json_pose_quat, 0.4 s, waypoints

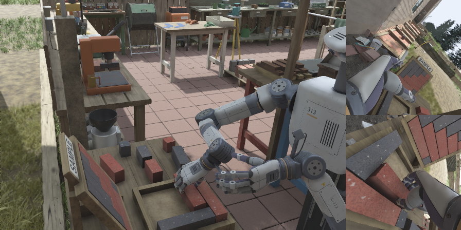R 510 -238 106, -19 -38 -91, 97 -20 -12, 44, tips 15 21 124, 22 79 126, 4 80 126, -13 73 122, -28 74 109. L 563 -5 377, 43 -89 -16, -90 -44 4, 96, tips 15 12 123, 21 -106 124, 4 -106 125, -13 -107 122, -28 -104 102. Base. Camera 1086 492 887, -49 -74 -45, -84 54 4
{"right": {"position": [0.510, -0.238, 0.106], "rotation": [0.085, 0.747, 0.628, -0.198], "gripper": 0.044, "thumb": [0.015, 0.021, 0.124], "index": [0.022, 0.079, 0.126], "middle": [0.004, 0.080, 0.126], "ring": [-0.013, 0.073, 0.122], "little": [-0.028, 0.074, 0.109]}, "left": {"position": [0.563, -0.005, 0.377], "rotation": [0.354, 0.653, -0.394, 0.541], "gripper": 0.096, "thumb": [0.015, 0.012, 0.123], "index": [0.021, -0.106, 0.124], "middle": [0.004, -0.106, 0.125], "ring": [-0.013, -0.107, 0.122], "little": [-0.028, -0.104, 0.102]}, "base": [0.000, 0.000, 0.000]}

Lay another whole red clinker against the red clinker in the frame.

{"right": {"position": [0.507, -0.237, 0.093], "rotation": [0.078, 0.746, 0.630, -0.202], "gripper": 0.028, "thumb": [0.017, 0.061, 0.107], "index": [0.020, 0.052, 0.119], "middle": [0.004, 0.064, 0.121]}, "left": {"position": [0.562, -0.004, 0.377], "rotation": [0.354, 0.653, -0.394, 0.542]}}
